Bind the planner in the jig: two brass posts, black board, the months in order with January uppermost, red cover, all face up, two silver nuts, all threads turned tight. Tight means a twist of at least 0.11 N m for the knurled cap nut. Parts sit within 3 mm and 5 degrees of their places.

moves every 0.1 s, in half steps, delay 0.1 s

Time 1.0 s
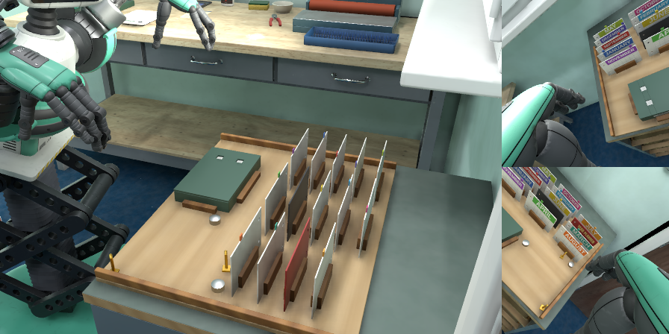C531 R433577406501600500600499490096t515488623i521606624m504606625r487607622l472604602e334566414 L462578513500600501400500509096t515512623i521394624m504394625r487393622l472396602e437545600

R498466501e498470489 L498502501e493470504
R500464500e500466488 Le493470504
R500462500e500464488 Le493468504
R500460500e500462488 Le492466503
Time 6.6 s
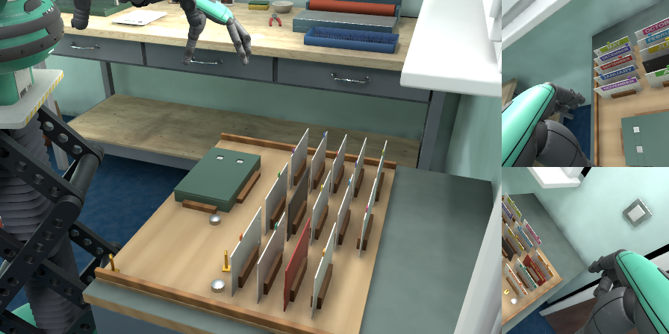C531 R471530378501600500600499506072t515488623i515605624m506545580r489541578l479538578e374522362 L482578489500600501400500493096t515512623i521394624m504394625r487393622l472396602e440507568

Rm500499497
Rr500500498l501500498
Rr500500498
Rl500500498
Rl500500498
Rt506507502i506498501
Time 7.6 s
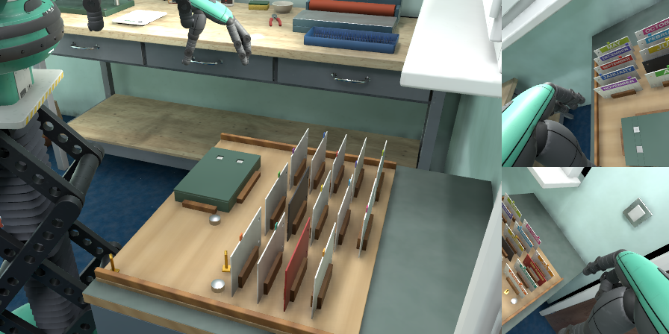C531 R472530378501600500600499506046t520508627i522594627m506543574r490540567l479539561e374522362 L482578489500600501400500493096t515512623i521394624m504394625r487393622l472396602e440507568

Rt501516498i499485501
Rt501508498i499486500
Ri500490499
Ri500494499
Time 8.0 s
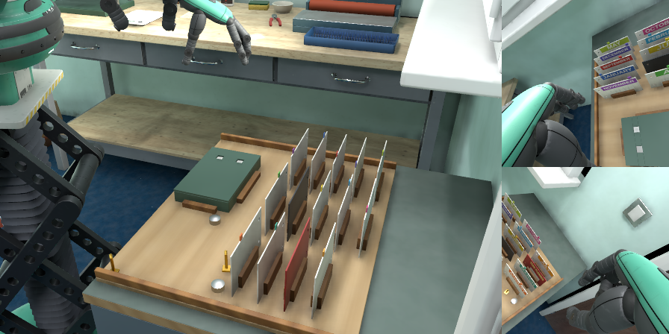C531 R471530378501600500600499506015t521529625i521575628m506543574r490540567l479539561e374522362 L482578489500600501400500493096t515512623i521394624m504394625r487393622l472396602e440507568

Ri500495499
Ri500495499
Ri500495499
Ri500496499
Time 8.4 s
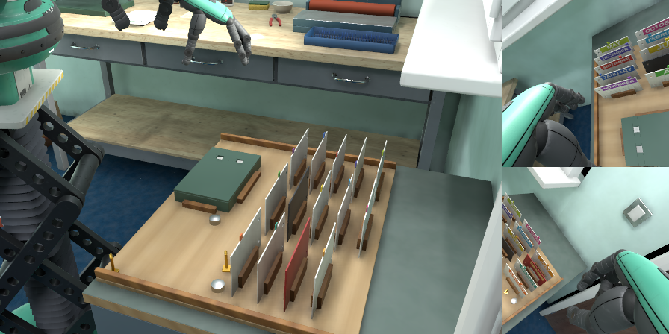C531 R471530378501600500600499506011t521530625i521568627m506543574r490540567l479539561e374522362 L482578489500600501400500493096t515512623i521394624m504394625r487393622l472396602e440507568

R500500500i500497499
R504506500497500499500i500499499
R516522495494498499500
R527546490490496499500
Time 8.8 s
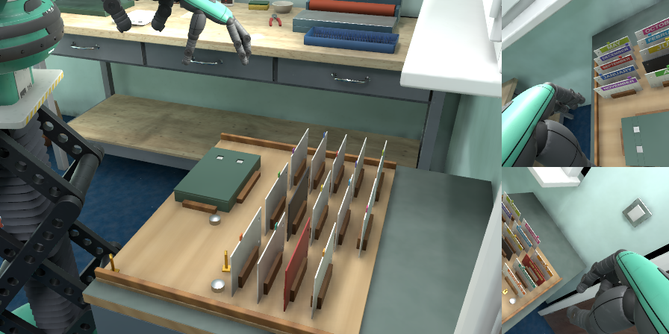C531 R472531378502600499600498506009t521530625i521564626m506543574r490540567l479539561e374522362 L482578489500600501400500493096t515512623i521394624m504394625r487393622l472396602e440507568

R539570487485494498500e510512496
R547590489481492496500e511516495
R552606493475486494500e513520494
R548622501472478494500e516522495
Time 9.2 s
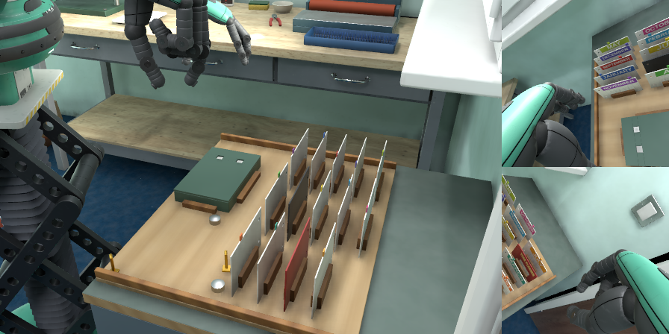C531 R481547375503599487599498511009t521530625i521565626m506543574r490540567l479539561e376524361 L482578489500600501400500493096t515512623i521394624m504394625r487393622l472396602e440507568

R541632512471472492500e514520496
R536634527472466489500e514522496
R528634544475460487500e514524496
R515628561480454487500e515520498
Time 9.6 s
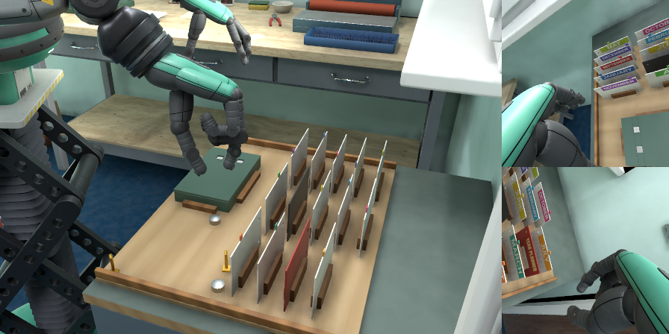C531 R491576378514594468594497534009t521530625i521565626m506543574r490540567l479539561e380529360 L482578489500600501400500493096t515512623i521394624m504394625r487393622l472396602e440507568

R499620574484452486500e516520499
R487606581490452488500e513520499
R477588580495456489500e508518497
R472572572497462492500
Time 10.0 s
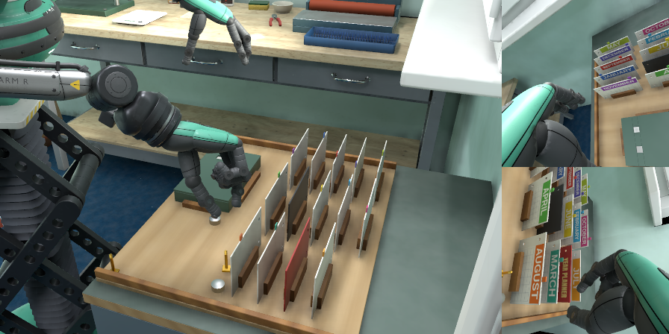C531 R492600393534588467576495564009t521530625i521565626m506543574r490540567l479539561e384533359 L482578489500600501400500493096t515512623i521394624m504394625r487393622l472396602e440507568

R473552559498470494500
R479534542501478497500
R489516524502488499500
R495506508
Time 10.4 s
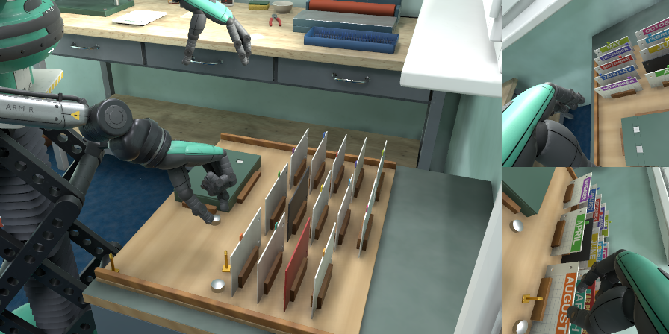C531 R487610405543586474562493578009t521530625i521565626m506543574r490540567l479539561e385536359 L482578489500600501400500493096t515512623i521394624m504394625r487393622l472396602e440507568

hold
hold
hold
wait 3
R499514498 L509506514494508499500
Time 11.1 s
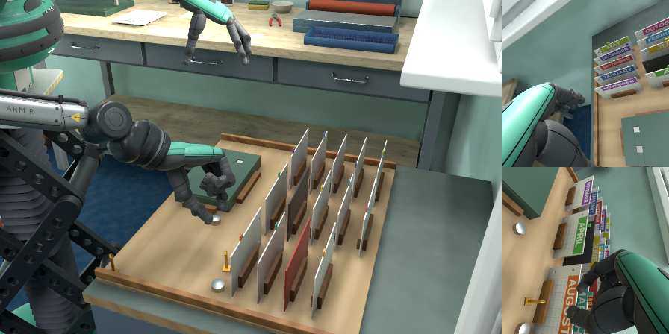C531 R487611405543586474561493579009t521530625i521565626m506543574r490540567l479539561e386536359 L482578489500600501400500493096t515512623i521394624m504394625r487393622l472396602e440507568

R500534500 L520514528488518496500
R501550502 L532522546480528494500
R501556502 L542528559476536492500
R498550501 L545530564472540489500
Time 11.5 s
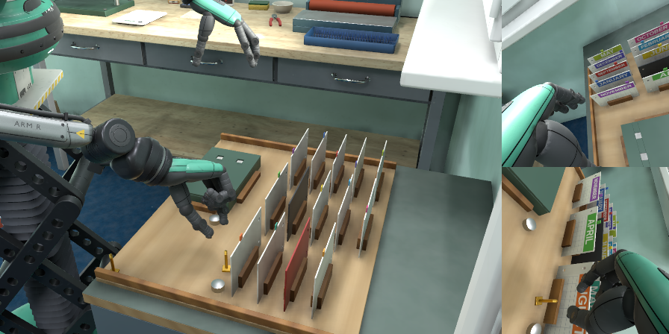C531 R487619405543586474561493579009t521530625i521565626m506543574r490540567l479539561e388538359 L488581495502599490400503509096t515512623i521394624m504394625r487393622l472396602e436512579

R498536501 L545530564472540489500e443552583
R499518498 L543528560472538489500e452542559
L541528557475536490500
R500500500 L537524552477530491500
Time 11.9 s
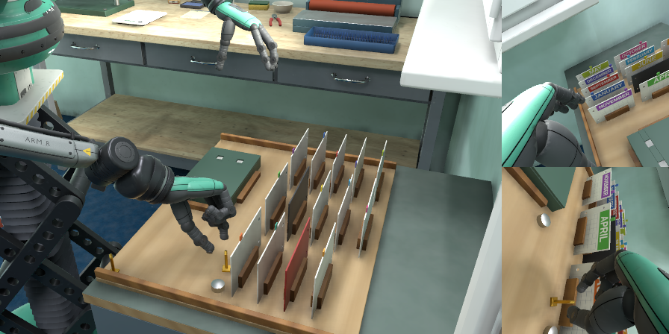C531 R487626405543586474561493579009t521530625i521565626m506543574r490540567l479539561e391540360 L498588507502595470408514537096t515512623i521394624m504394625r487393622l472396602e426523597

L538518545480524491500
L536516541485520491500
L533520541486522492500
L536526546484528493500e496604500
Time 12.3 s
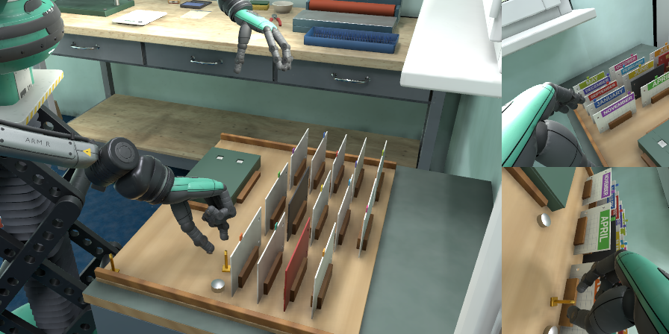C531 R487626405543586474561493579009t521530625i521565626m506543574r490540567l479539561e392540360 L505592516500590457417525551096t515512623i521394624m504394625r487393622l472396602e422533601

L540528553480532491500
L539538551477534491500
L541552543477536491500
L531560527480528491500e542574431
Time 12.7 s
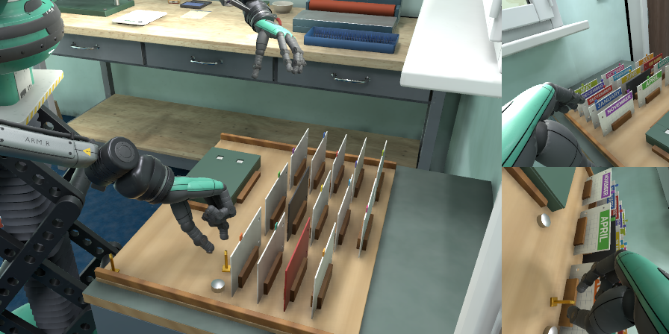C531 R487626405543586474561493579009t521530625i521565626m506543574r490540567l479539561e391540360 L513599526492582444433538564096t515512623i521394624m504394625r487393622l472396602e423553598

L513554509488516496500e524558447
L501542497496506498500e508536471
L498520497e501520487
L500504500e500508496
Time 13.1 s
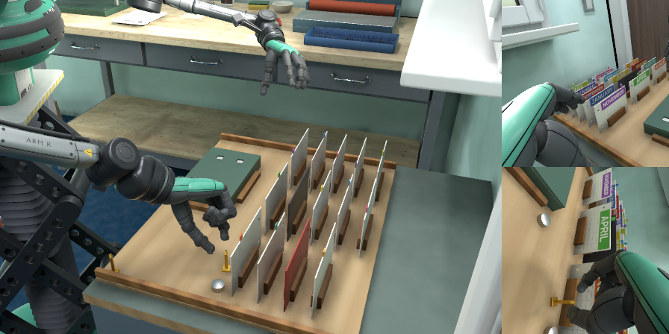C531 R487626405543586474561493579009t521530625i521565626m506543574r490540567l479539561e392540360 L516609527488577438442546568096t515512623i521394624m504394625r487393622l472396602e429566587

hold
hold
hold
hold
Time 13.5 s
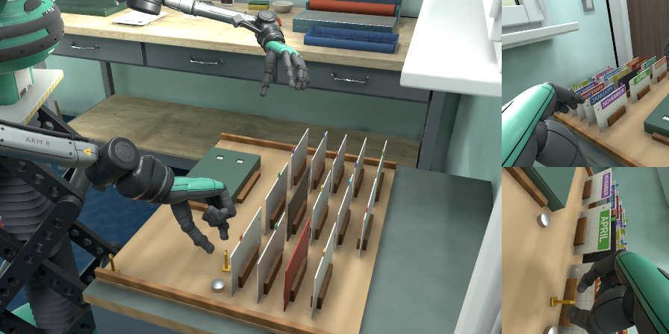C531 R487626405543586474561493579009t521530625i521565626m506543574r490540567l479539561e392540360 L516609527488577438442546568096t515512623i521394624m504394625r487393622l472396602e429567587

R510514496
R519528493
R519530493 L500500500
R512522493
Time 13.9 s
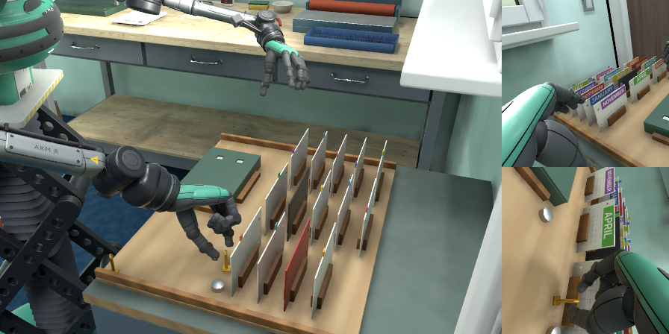C531 R490630404543586474561493579009t521530625i521565626m506543574r490540567l479539561e394542360 L516609527489578438442546568096t515512623i521394624m504394625r487393622l472396602e429567587

R507512496
hold
hold
hold
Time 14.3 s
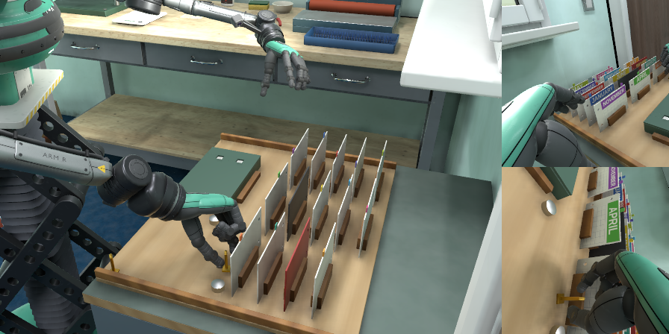C531 R491632404543586474561493579009t521530625i521565626m506543574r490540567l479539561e397543361 L516609527489578438442545568096t515512623i521394624m504394625r487393622l472396602e429567587

hold
Rt499505500i500497500
hold
Rt499506500i500497500
Rt500507499i500497500
Rt501506499i500497500
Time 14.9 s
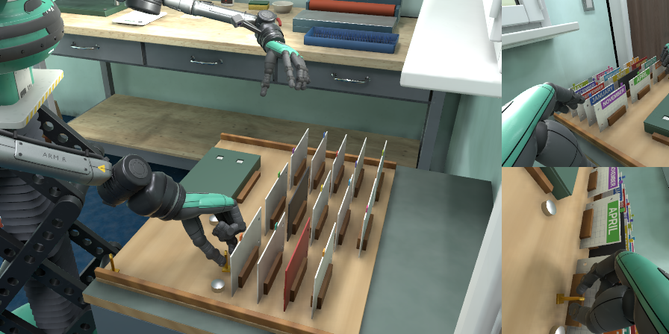C531 R491632404543586474561493579003t520534625i521562626m506543574r490540567l479539561e397543361 L516609527489578438442545568096t515512623i521394624m504394625r487393622l472396602e429567587

Ri500497500
Ri500497500
Ri500497500
Ri500497500
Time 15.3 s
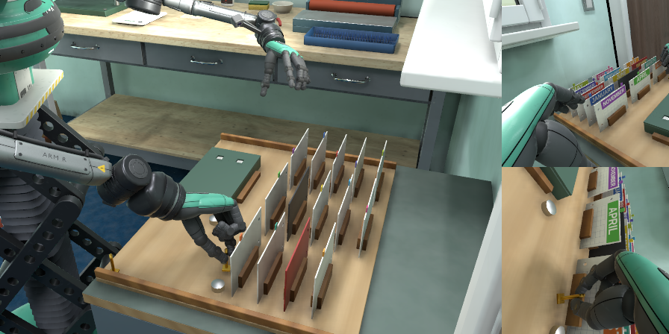C531 R491632404543586474561493579000t521540624i521558626m506543574r490540567l479539561e396543361 L516609527489578438442545568096t515512623i521394624m504394625r487393622l472396602e429567587

Ri500497500
hold
Rt500502500i499496499
R499496498t501503500i499495498
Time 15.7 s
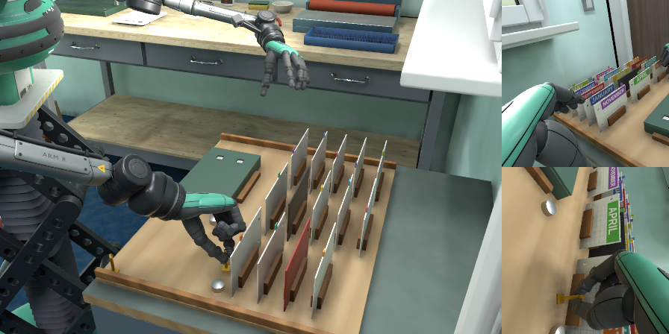C531 R491632404543586474561493579000t521540624i521556626m506543574r490540567l479539561e396543361 L516609527489578438442545568096t515512623i521394624m504394625r487393622l472396602e429567587

R500474500t501504500i499495498
R502450506
R500440533503504501500t500501500i500499500
R501444566503506501500t500499500i501501501
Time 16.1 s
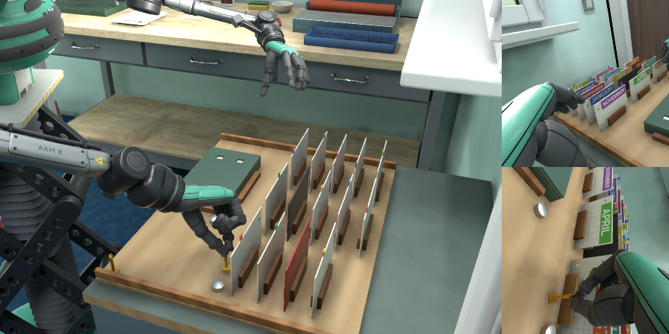C531 R491626404543586474561493579000t521542625i520552625m506543574r490540567l479539561e394541360 L516609527488578438442545568096t515512623i521394624m504394625r487393622l472396602e429567587

R503464595502508499500i501501500
R506486614502510499500
R505498624504512500500e586536528
R506500626504512500500e596540539
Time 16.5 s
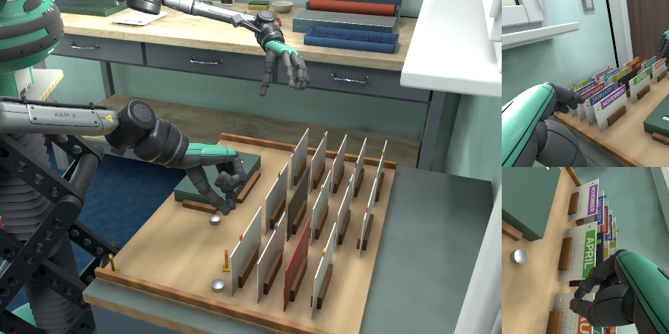C531 R492619423542587473566491575000t521540625i521554625m506543574r490540567l479539561e401544362 L516609527489578438442545568096t515512623i521394624m504394625r487393622l472396602e429567587

R506498626503512498500e597544550
R503500625503512498500e599544563
R504498623503512498500e594548578
R504500623502512499500e588548587
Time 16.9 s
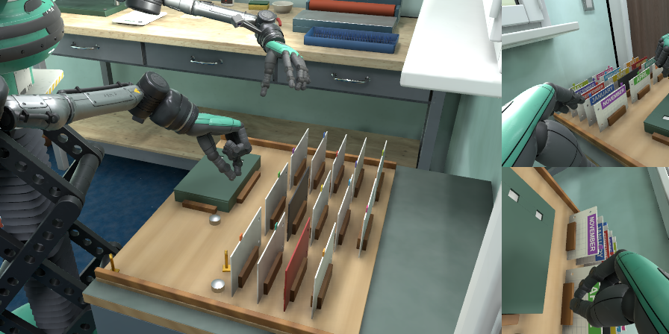C531 R493619450540587472573488568000t521540625i521554625m506543574r490540567l479539561e423553372 L516609527489578438442545568096t515512623i521394624m504394625r487393622l472396602e429567587

R502500619503510501500e578544597
R503502609503510498500e563536593
R502514574
R500524538502502499500
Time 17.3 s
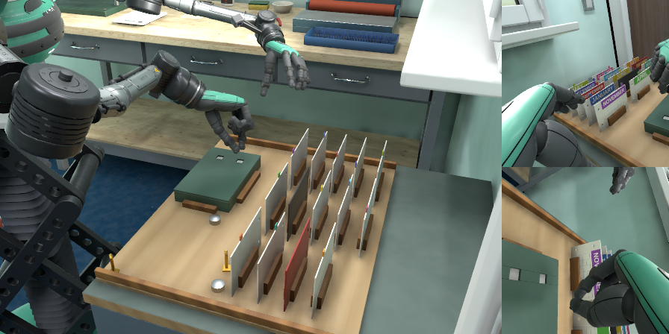C531 R494619476538588471578487561000t521540625i521554625m506543574r490540567l479539561e440563392 L516609527489578438442545568096t515512623i521394624m504394625r487393622l472396602e429567587

R499518513
R498508501
R500502500500500500500
hold
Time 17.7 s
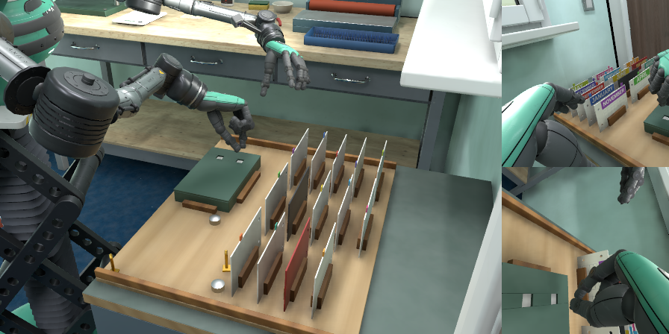C531 R494623481538588471579486560000t521540625i521554625m506543574r490540567l479539561e442566397 L516609527489578438442545568096t515512623i521394624m504394625r487393622l472396602e429567587

hold
hold
Rt500497499i499503500
hold
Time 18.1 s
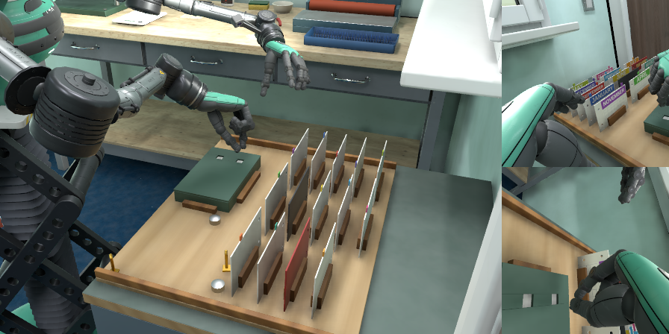C531 R494623481538588471579486560000t521540625i521554625m506543574r490540567l479539561e442566397 L516609527489578438442545568096t515512623i521394624m504394625r487393622l472396602e429567587

Rt500496500
Rt500493500i500503500
Rt499492501i500503500
hold
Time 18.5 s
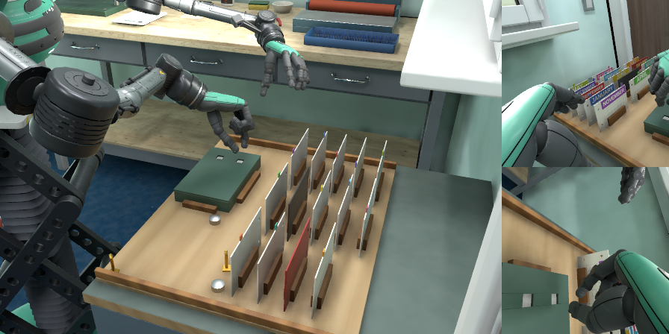C531 R494623481538588471579486560002t521534624i521558625m506543574r490540567l479539561e442566397 L516609527489578438442545568096t515512623i521394624m504394625r487393622l472396602e429567587

Ri500503500
Rt500499500i500503500
Ri500503500
Ri500503501
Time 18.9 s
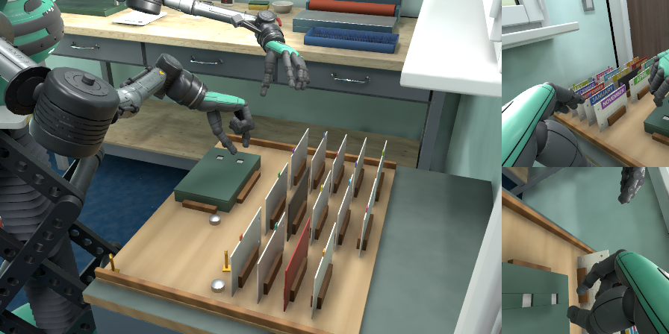C531 R494623481538588471579486560008t521530625i521562625m506543574r490540567l479539561e442566397 L516609527489578438442545568096t515512623i521394624m504394625r487393622l472396602e429567587

hold
hold
R497500476500498500500
R495500447498494501500
R493502417498492501500
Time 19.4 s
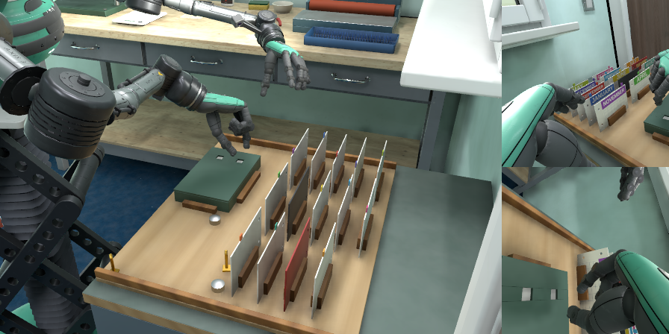C531 R494623478538588471578486561009t521530625i521565626m506543574r490540567l479539561e441566395 L516609527488578438442546568096t515512623i521394624m504394625r487393622l472396602e429567587

R492502397497490499500e441462414
R490502383496490500500e429454410
R489502382497490502500e419452416
R489504382497488502500
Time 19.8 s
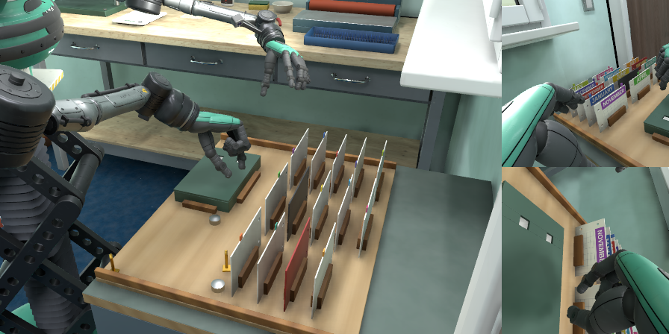C531 R492623455540587472573488567009t521530625i521565626m506543574r490540567l479539561e429558378 L516609527488578438442545568096t515512623i521394624m504394625r487393622l472396602e429567587

R491500380497488499500
R489502382496488500500
R489504382497488502500
R491502385498490501500
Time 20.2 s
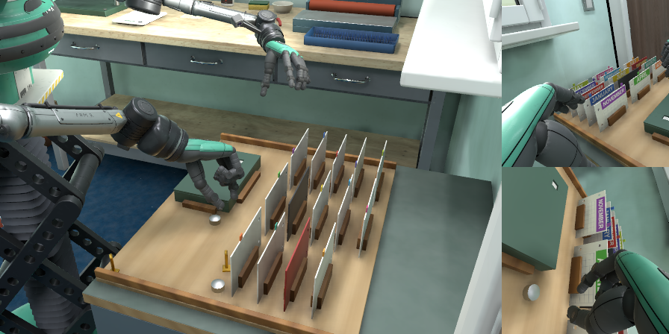C531 R490624429542587473567491574009t521530625i521564626m506543574r490540567l479539561e408548364 L516609527489578438442546568096t515512623i521394624m504394625r487393622l472396602e429567587

R493502396497490499500
R494502419497492499500
R496500446498496501500
R499500472498498501500
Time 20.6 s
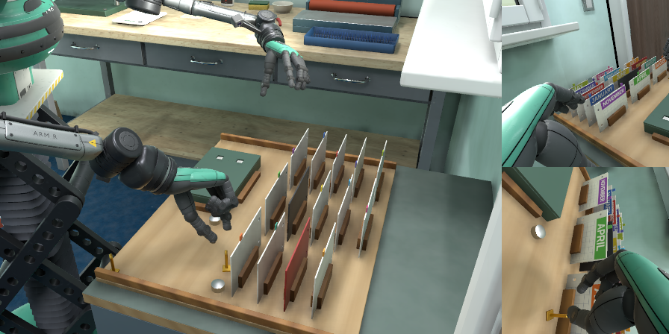C531 R488624409544586475562492578009t521530625i521564626m506543574r490540567l479539561e394541360 L516609527489578438442545568096t515512623i521394624m504394625r487393622l472396602e429567587

R499500491
R499500498
R500500500
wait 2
R507518496501500502500
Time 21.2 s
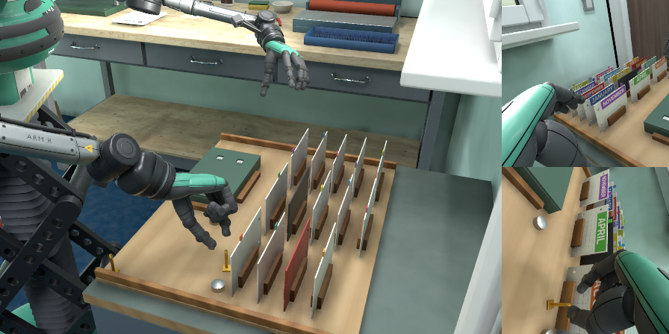C531 R488624406544586474561492579009t521530625i521564626m506543574r490540567l479539561e392540360 L516609527489578438442545568096t515512623i521394624m504394625r487393622l472396602e429567587

R511534491
R512534490
R511524491498500501500
R505512497
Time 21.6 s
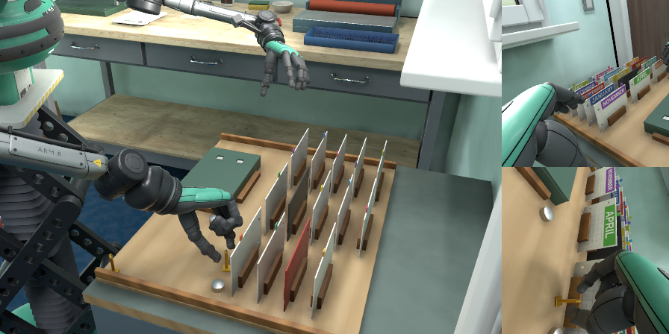C531 R490631404543587475561493579009t521530625i521564626m506543574r490540567l479539561e395542360 L516609527489578438442545568096t515512623i521394624m504394625r487393622l472396602e429567587

hold
hold
hold
R502500499
Rt499505500i501497500
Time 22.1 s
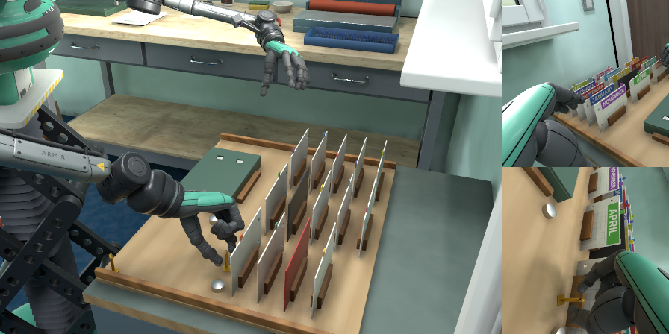C531 R490631404543587474561493579009t521530625i521564626m506543574r490540567l479539561e396543360 L516609527489578438442545568096t515512623i521394624m504394625r487393622l472396602e429567587

hold
Rt500506500i501497500
Rt501506500i500497500
Rt501506499i500497500
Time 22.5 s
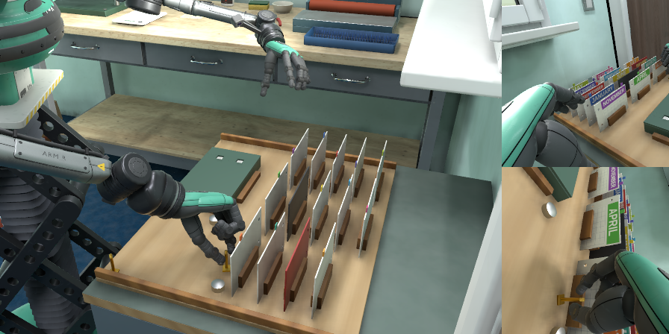C531 R490632404543587474561493579003t520535625i522562626m506543574r490540567l479539561e396543361 L516609527489578438442545568096t515512623i521394624m504394625r487393622l472396602e429567587

Ri500497500
Ri500497500
Rt500501500i500497500
Ri499497499
